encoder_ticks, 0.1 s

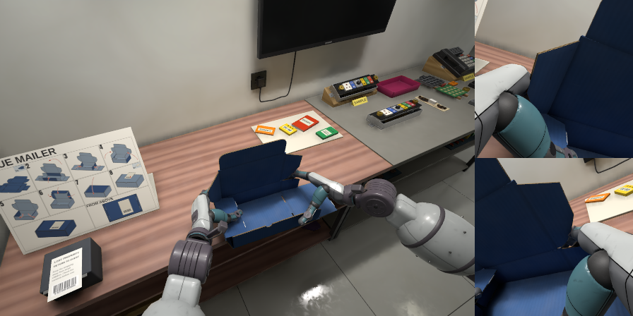R joints 22 29 -17 119 38 -41 58, 629 -81 58, 19 82 -54, 98 -22 0, 119, tips 24 -29 142, 29 148 140, 6 147 143. L joints 32 40 -26 114 32 -34 68, 693 121 74, 27 -76 -60, -96 -24 -12, 73, tips 30 -12 154, 30 -105 154, 6 -106 155. Torso joints 465. Base. Camera 276 251 697, 67 -28 -69, -42 -91 -4
2301,2383,1858,3399,2483,1583,2710,119,24,-29,142,29,148,140,6,147,143,2416,2500,1757,3344,2410,1663,2826,73,30,-12,154,30,-105,154,6,-106,155,465,0,0,2048

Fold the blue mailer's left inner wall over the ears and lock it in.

2304,2387,1851,3393,2490,1587,2702,119,20,-26,144,30,141,145,6,141,147,2424,2500,1753,3328,2429,1661,2831,81,21,-5,153,30,-110,154,6,-110,155,465,0,0,2048
